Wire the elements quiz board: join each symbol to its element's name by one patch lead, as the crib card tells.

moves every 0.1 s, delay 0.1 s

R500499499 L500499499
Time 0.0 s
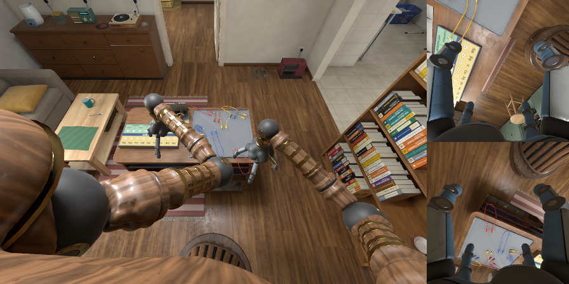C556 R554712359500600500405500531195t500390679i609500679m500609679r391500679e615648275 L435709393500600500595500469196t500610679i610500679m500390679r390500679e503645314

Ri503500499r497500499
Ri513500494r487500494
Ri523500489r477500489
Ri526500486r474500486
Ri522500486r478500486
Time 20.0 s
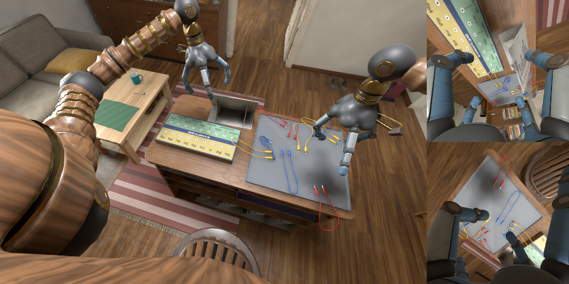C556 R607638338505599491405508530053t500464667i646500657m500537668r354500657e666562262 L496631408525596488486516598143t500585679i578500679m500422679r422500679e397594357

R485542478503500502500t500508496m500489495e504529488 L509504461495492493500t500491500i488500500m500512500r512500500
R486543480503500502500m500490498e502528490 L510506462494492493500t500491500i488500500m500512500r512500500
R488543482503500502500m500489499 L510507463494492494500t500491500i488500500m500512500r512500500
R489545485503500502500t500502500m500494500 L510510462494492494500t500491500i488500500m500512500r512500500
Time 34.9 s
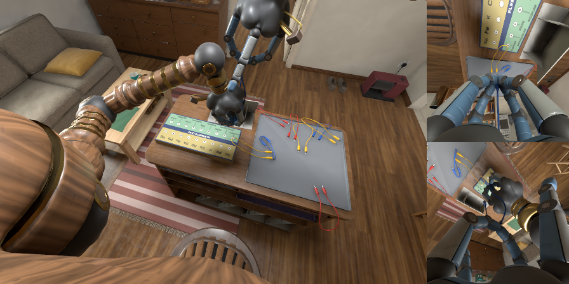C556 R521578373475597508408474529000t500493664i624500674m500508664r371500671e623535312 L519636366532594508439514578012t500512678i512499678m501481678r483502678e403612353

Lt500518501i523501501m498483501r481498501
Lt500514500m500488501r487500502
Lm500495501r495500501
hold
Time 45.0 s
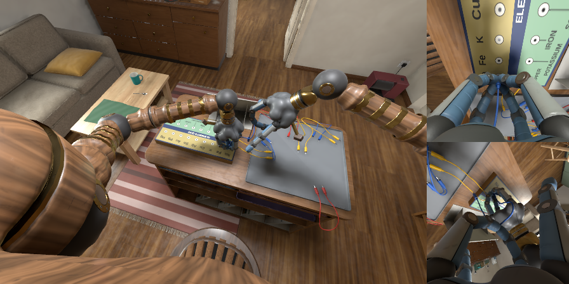C556 R541640364445582517422442525000t500494664i624500674m500508664r371500671e654592280 L519686368511599494454511588006t500513678i511500678m500488677r486500678e410627347

L500509499t501475482i462502469m499533475r536499473
L500511499t501475482
Lt500476483i463501471m500535473r536500472
hold
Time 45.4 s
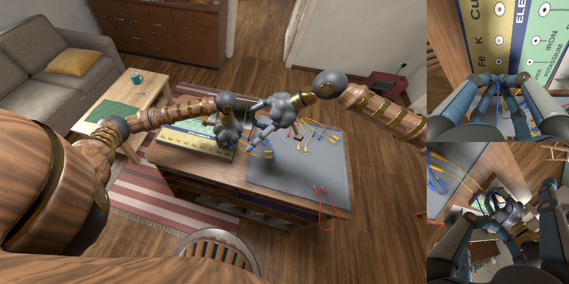C556 R541640364445582517422442525000t500494664i624500674m500508664r371500671e654592280 L519688369512599495454510588005t500513677i511499678m500488677r487500678e410628346

L500503498
L500501498
hold
hold
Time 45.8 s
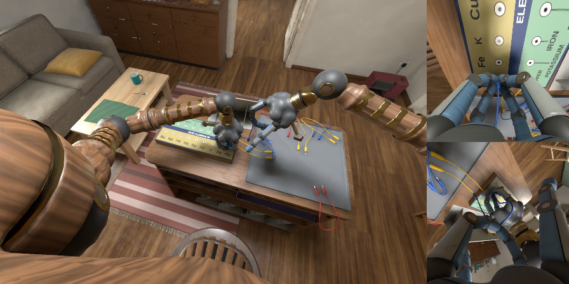C556 R541640364445582517422442525000t500494664i624500674m500508664r371500671e654592280 L519688368512599495454510588005t500513677i511499678m500488677r487500677e410628346

Lt500487492i480500487m500519488r520500488
Lt500499500i499500500m500501500r501500500
Lt500501500i501500500m500499500r499500500
Lt500501500i501500500m500498500r499500500
Lt500501499i501500499m500498499r499500499
Lt500502499i502500499m500498499r498500499
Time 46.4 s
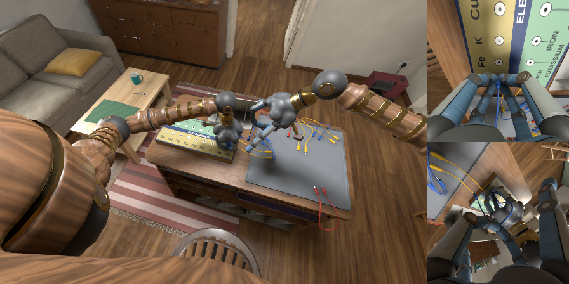C556 R541640364445582517422442525000t500494664i624500674m500508664r371500671e654592280 L519688368512599495454510588010t500515678i513499679m500486678r484501678e410628346

L500500499t500510500i512500500m500490501r491500500
L500499499t500518500i520500499m500485501r483499500
Lt500518501i520500501m500482502r483499501
Li513500501
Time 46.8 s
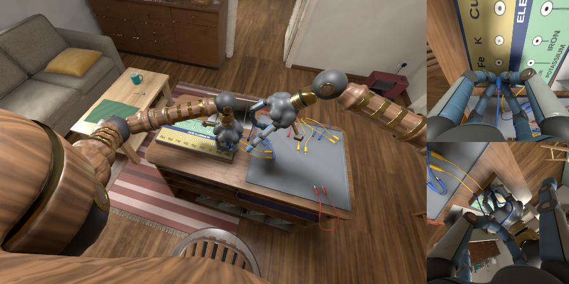C556 R541640364445582517422442525000t500494664i624500674m500508664r371500671e654592280 L519688368512599495454510588033t500528678i526499677m500476678r474500678e410628346

Lt500506501i505501501
Lt500504501
L499497499
L499492499t500503502
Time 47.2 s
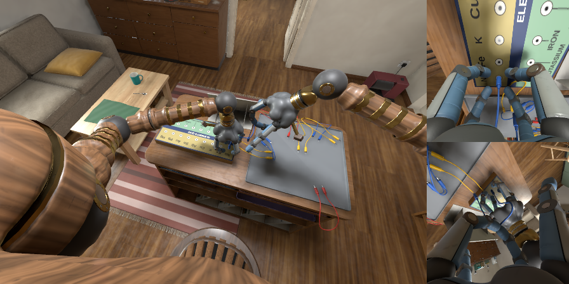C556 R541640364445582517422442525000t500494664i624500674m500508664r371500671e654592280 L519688368512599495454510588050t500536678i535500678m500466679r465500678e410628346

L499484500t500500501
L499475501t500498500
R497499499 L495471505500500498500
R493498501 L489473511498500494500t500498500
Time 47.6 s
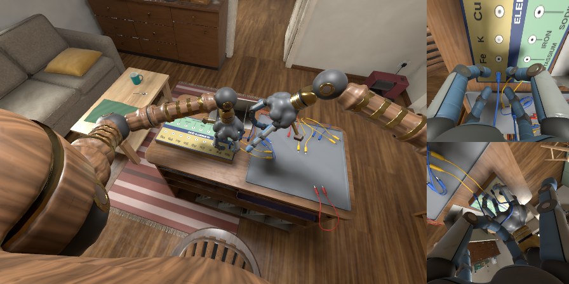C556 R541640364445582517422442525000t500494664i624500674m500508664r371500671e654592280 L519680368512599495454510588051t500536679i535500678m500466679r465500679e409625348

R486497504 L484479517497500490500t500499500
R478497507 L480487522496500487500
R473496508 L478493525496500486500e473507480
R472496509 L477498525496500486500
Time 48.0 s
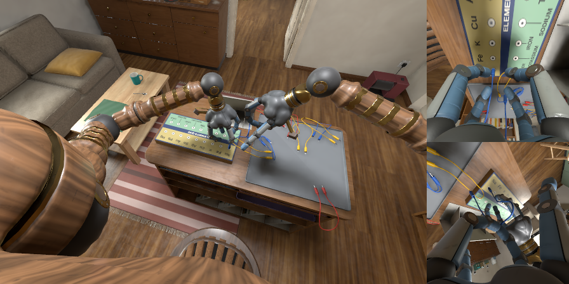C556 R534639366445582517422442525000t500494664i624500674m500508664r371500671e649591287 L512672377528596491456521587050t500535679i535500678m500466679r465500679e397626341

R473496509e482495525 L481500520496500486500
R474495508e482494524 L487501513496500485500
R476495508e483496521 L492501507496500486500
R479496507501500500500e484498518 L496501503496499487500
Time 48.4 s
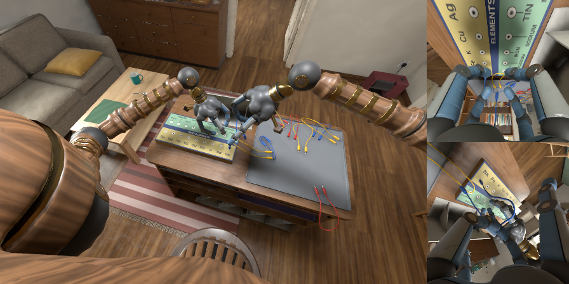C556 R522637371445582517422443525000t500494664i624500674m500508664r371500671e642589297 L506672385548586485463536586050t500535679i535500678m500466679r465500679e392633331

R484497504e487499514 L499500500497499489500
R489498502e491500509 L501500498498500492500
R495498501 L501499498499500496500
hold
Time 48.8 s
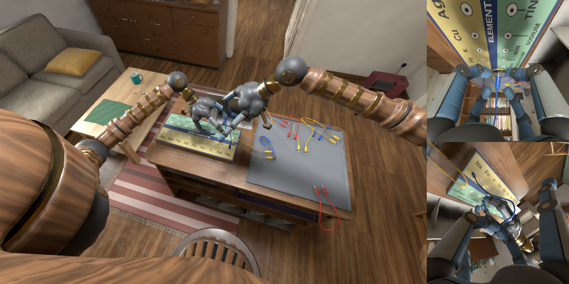C556 R515636373446582517421443524000t500494664i624500674m500508664r371500671e639588302 L506672385561577481469545584050t500535679i535500678m500466679r465500679e391638325

L500500499500500500500
hold
R500499499
hold
